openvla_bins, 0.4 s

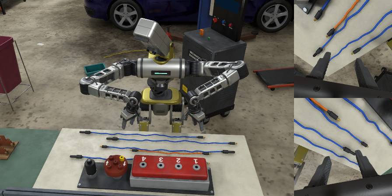R -112 154 1513, -23 74 64, -69 34 -64, 52. L 293 159 1494, 27 77 58, -45 -43 78, 53. Base. Camera 1185, -2 -81 -58

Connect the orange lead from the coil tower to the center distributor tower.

156 158 129 150 55 109 121 147 161 126 145 198 138 122 128 128 128
